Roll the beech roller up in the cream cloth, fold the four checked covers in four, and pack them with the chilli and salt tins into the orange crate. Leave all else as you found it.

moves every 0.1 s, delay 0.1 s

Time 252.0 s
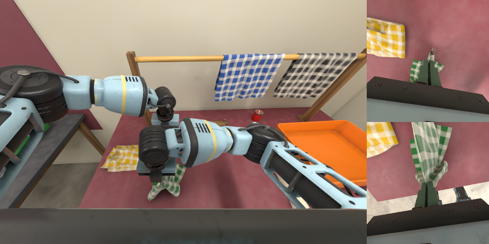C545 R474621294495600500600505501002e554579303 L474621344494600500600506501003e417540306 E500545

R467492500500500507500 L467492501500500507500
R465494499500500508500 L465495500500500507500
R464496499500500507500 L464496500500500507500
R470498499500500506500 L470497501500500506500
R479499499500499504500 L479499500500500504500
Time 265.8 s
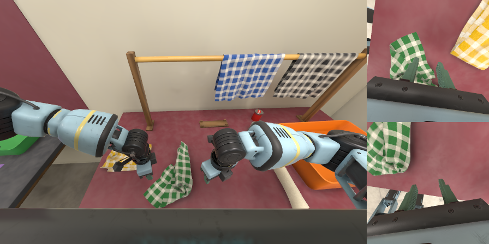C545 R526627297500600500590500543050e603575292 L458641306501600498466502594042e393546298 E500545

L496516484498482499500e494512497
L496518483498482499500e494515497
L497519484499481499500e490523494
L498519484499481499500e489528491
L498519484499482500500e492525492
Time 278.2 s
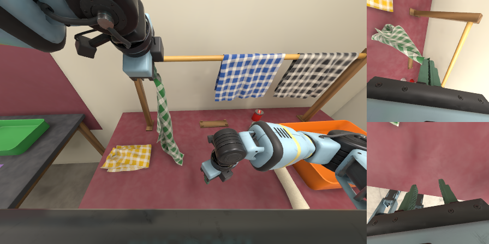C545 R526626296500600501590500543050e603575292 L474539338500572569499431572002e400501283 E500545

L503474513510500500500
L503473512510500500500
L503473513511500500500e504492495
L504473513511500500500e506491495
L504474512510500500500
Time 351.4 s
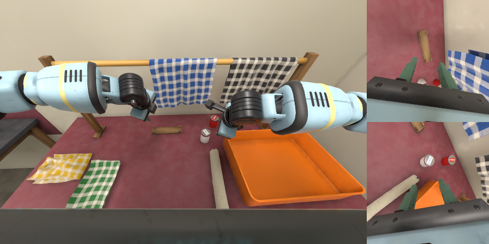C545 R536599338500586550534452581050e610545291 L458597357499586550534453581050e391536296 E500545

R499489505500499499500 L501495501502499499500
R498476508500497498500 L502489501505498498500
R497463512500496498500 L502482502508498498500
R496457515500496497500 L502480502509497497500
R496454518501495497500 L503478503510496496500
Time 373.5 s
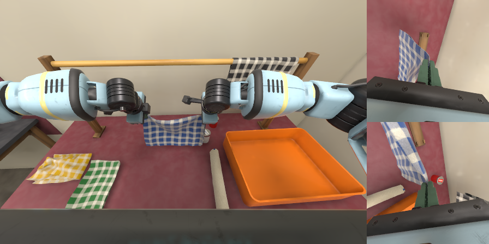C545 R521596353500584555500445584003e594544300 L453595353500584555500445584003e384540291 E500545

hold
hold
hold
hold
hold
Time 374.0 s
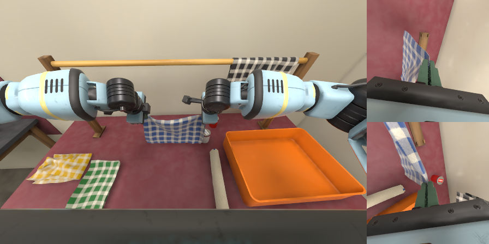C545 R521596353500584555500445584003e594544301 L453595353500584555500445584003e384540291 E500545

hold
hold
hold
hold
hold
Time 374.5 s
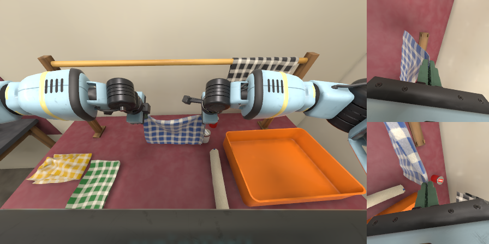C545 R521596353500584555500445584003e594544301 L453595353500584555500445584003e384540291 E500545

hold
hold
hold
hold
hold
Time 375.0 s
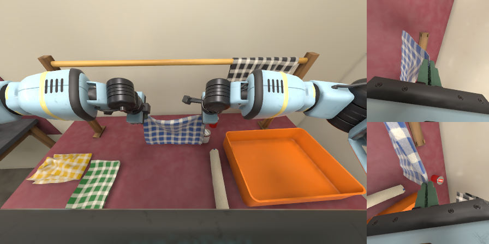C545 R521596353500584555500445584003e594544301 L453595353500584555500445584003e384540291 E500545

hold
hold
hold
hold
hold
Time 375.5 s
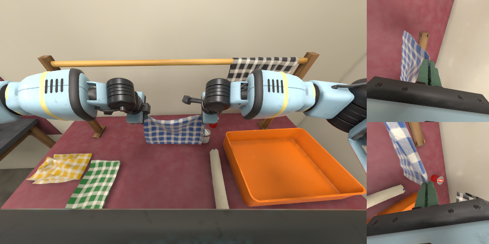C545 R521596353500584555500445584003e594544301 L453595353500584555500445584003e384540291 E500545

R500504502 L498503502498500500500
R500508503 L496507504496500500500
R500511502 L495512503495500500500
R500513499 L496513500495500500500
R500513491 L498513491
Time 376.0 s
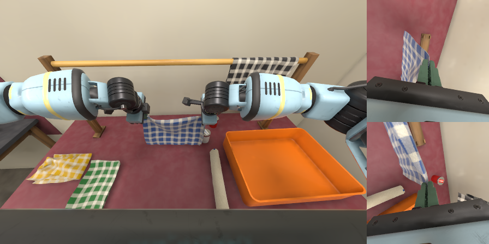C545 R521599354500584555500445584003e594546301 L452598354500586551500449586003e384541292 E500545

R500512482 L499512482
R501512476 L500512476
R501512474499500500500e504503498 L500512474e493502494
R500514475e503504499 L500514475e493503495
R500515477 L500515477499500499500e494506496
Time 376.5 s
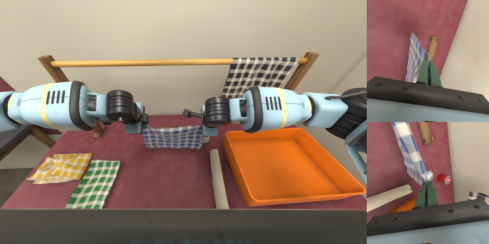C545 R521606344500584555500445584003e596550300 L452606343500587549500451587003e381544289 E500545

R500518477 L499518477
R500517478 L500517478
R500519477 L500519477
R501521477 L500520477
R500520478 L500520478
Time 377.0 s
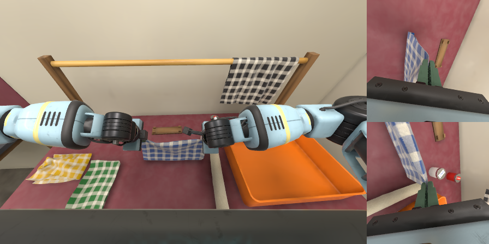C545 R521615332500584555500445584003e596555300 L451614332500588548500452588003e379549288 E500545

R500520479 L500520479
R500521479 L500521479
R500521479e496512500 L500521479e501511500
R500521479 L500521479
R500522480 L501521480
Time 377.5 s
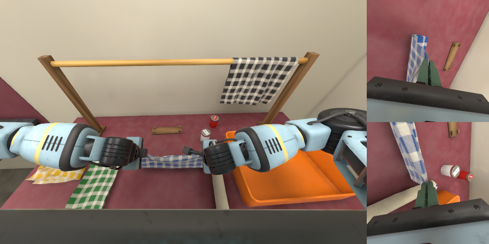C545 R521627320500583555500445583003e595564299 L451627319500587548500452587003e378557287 E500545

R500523480499500500500 L501523480
R500522481 L500522481
R500522481 L500522481
R500522481 L500521481
R500520482 L500520482
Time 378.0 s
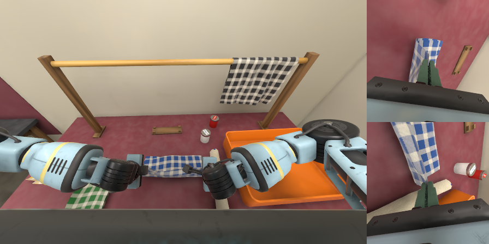C545 R521638310500584555500445584003e593572298 L452638310500588548500452588003e379565286 E500545

R501519483e495514497 L500519483e503514499
R500518484e495513497 L500519484e504513499
R500518484e495514496 L500518484e503514498
R500518484e495515496 L500517485e503514497
R500517485e496514496 L501517484500500499500e508508504
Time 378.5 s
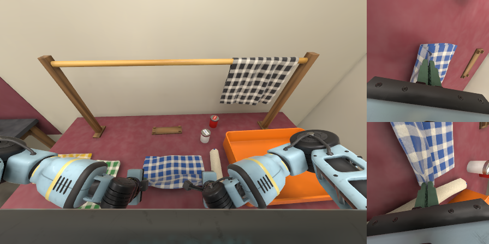C545 R521649301500584555500445584003e590581296 L452648301500587548500452587003e381573285 E500545

R500514487 L503515486e524486524
R500512490 L503512488499500500500e547464544
R501511492 L499510491e557458544
R501509492 L496509494499499502500e539476525
R500506494 L498505496e516495508
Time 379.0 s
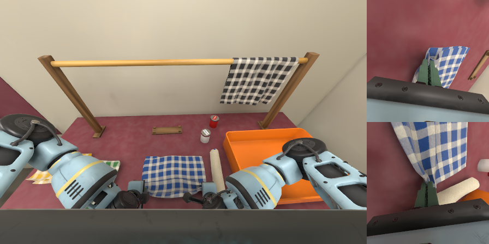C545 R521656295500584555500445584003e588587294 L452656294501587549500451587003e398564299 E500545

R499503496 L499503497e504502502
L500502498499500500500
hold
hold
L500500500
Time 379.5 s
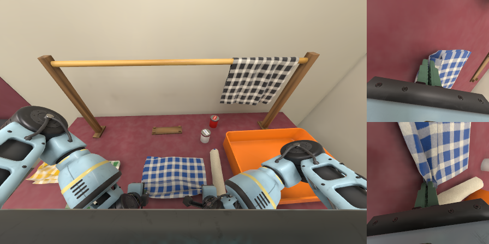C545 R521658293500584555500445584003e587588294 L452657293500588548500452588003e402563301 E500545

hold
hold
R500500497499500500500 L500501497498500500500e495503497
R500500494498500500500 L499501494497500501500e492505496
R500500491498500500500 L499500491496500502500e493506496
R500500490498500500500 L499500489495500502500e494505496
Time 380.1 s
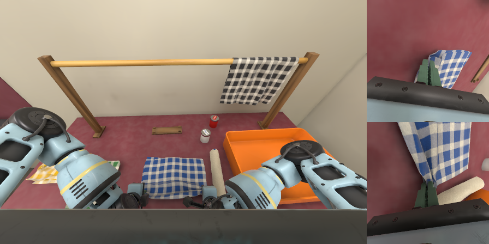C545 R521658292500584554500446584003e587589294 L452657292499588547500453588003e400564300 E500545

R500499490497500500500 L500500488494500502500e495504497
R500499490 L500500489494500502500e496504497
R500500492498500500500 L500500491495500502500e495505496
R500500495 L500500494e495505496
Le497503498
